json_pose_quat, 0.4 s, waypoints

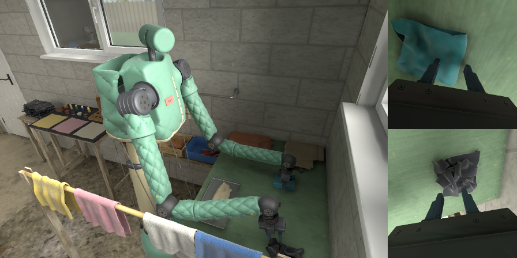R 797 -323 937, 24 0 -97, 97 0 24, 40. L 811 149 831, 0 5 -100, 0 -100 -5, 54. Base. Camera 758 -1065 1974, -35 77 -53, 92 38 -6
{"right": {"position": [0.797, -0.323, 0.937], "rotation": [0.087, 0.701, 0.702, 0.087], "gripper": 0.040}, "left": {"position": [0.811, 0.149, 0.831], "rotation": [0.025, -1.000, 0.002, -0.002], "gripper": 0.054}, "base": [0.000, 0.000, 0.000]}

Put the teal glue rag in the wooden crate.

{"left": {"position": [0.811, 0.148, 0.814], "rotation": [0.031, -1.000, 0.000, -0.002]}}
